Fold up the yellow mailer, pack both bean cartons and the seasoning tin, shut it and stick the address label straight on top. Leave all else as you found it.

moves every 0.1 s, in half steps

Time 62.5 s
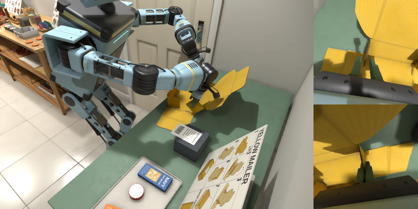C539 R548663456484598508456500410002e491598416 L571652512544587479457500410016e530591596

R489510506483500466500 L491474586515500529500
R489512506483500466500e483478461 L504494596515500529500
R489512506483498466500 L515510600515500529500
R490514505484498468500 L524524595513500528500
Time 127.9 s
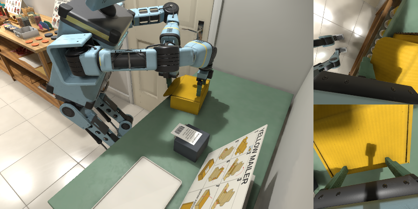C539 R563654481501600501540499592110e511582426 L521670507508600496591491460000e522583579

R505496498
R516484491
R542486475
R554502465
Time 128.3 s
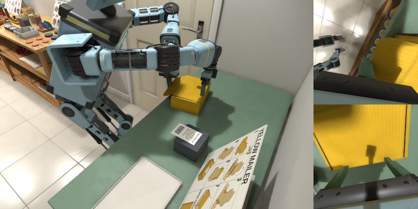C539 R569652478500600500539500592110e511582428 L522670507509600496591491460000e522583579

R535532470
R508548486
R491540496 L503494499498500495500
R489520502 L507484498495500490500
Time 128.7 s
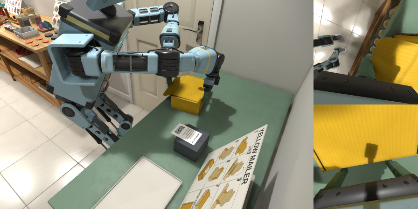C539 R571660475501600500540499592110e512588428 L522669507511599495591488460000e522582579

L513474494495500490500e497476501
R492506503 L520464493495500490500
L528458489495500490500
L534454485494500487500
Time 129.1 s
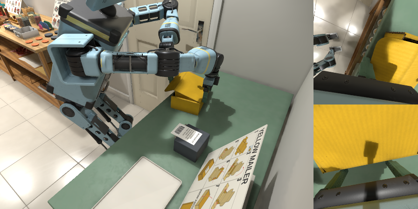C539 R571660475501600501541499591110e512588427 L525661506518598492590480460000e521577580

L541456482494498487500
L548460480494498487500
L551466479493500485500
L551474479494500483500
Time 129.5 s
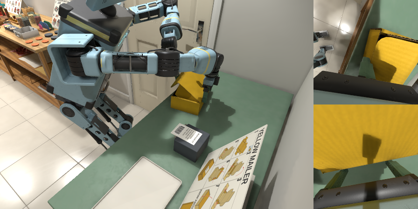C539 R571660475501600501541499591110e512588427 L534653502528595488587469461000e520573580

L538484485495500490500
L520492493
L510496497
hold
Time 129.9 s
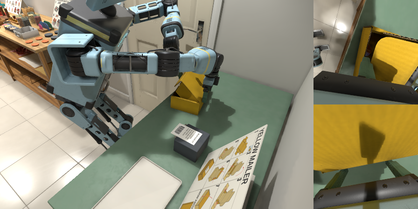C539 R570660475501600501541499591110e512588427 L538651500531594486586466462000e520573580

hold
hold
L474486512e496484509
L447468522e487470523
L439442524e482460525
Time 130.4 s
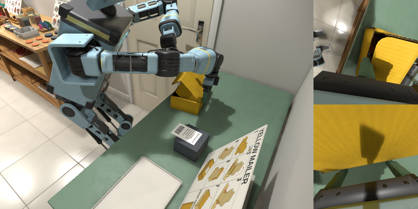C539 R570660475501600501540499592110e512588428 L532647502531594486586466462000e519569582

L450420519e477448527
L474402512502500505500e473440520
L492402503505500510500
L501436498
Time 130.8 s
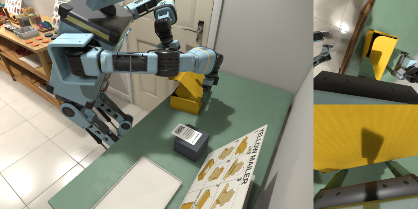C539 R570661475500600500539500592110e512588428 L526628505528595487587469462000e514558587

hold
hold
L500500500
hold
hold
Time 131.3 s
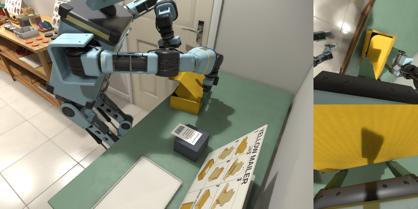C539 R570661475500600500539500592110e512588428 L526625505527595488587470461000e513557587

L535492486502500505540
L572482470505500508540
L585478462505500510540
L578484463503500508540e516506453
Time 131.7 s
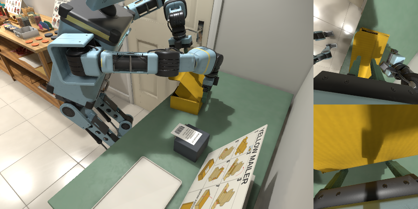C539 R570661475500600500539500592110e512588428 L540622499521597491589477461036e516558581

L547514477500500500540e511508472
L515548493495500490533
L501562503490500475500
L501558503484500464493
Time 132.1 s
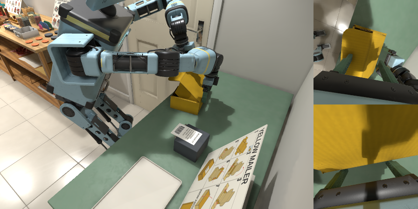C539 R570661476500600500539500592110e512588428 L544631497532594487586465462077e518562578

L503540499483500466500
L506526496485500471500
L510518495487500472500
L511518494487500472481
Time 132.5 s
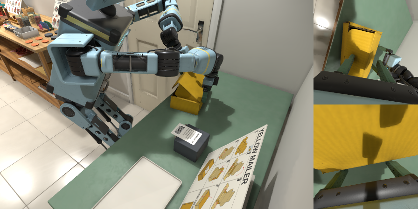C539 R570661475500600500540500592110e512588428 L545637497552582477575443467059e518566582

L515522493488500474500
L521524491490500477493e510530495
L515530495e507528492
L503530499e506522496
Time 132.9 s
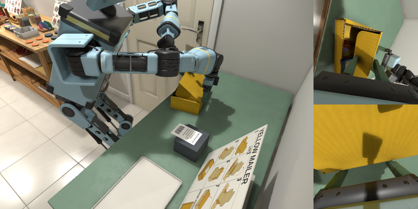C539 R570661475501600500540500592110e512588428 L547642495561574473568433470045e520572581

L494530504501500503500e503514497
L489528506503500508497
L489528506505500510508
L486524508506500511500
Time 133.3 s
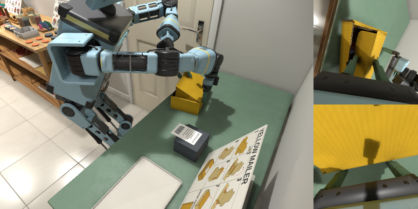C539 R570661475500600500540500592110e511588428 L545648496558577474571437469045e520574581

L493514506
hold
hold
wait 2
L489504506508498518511
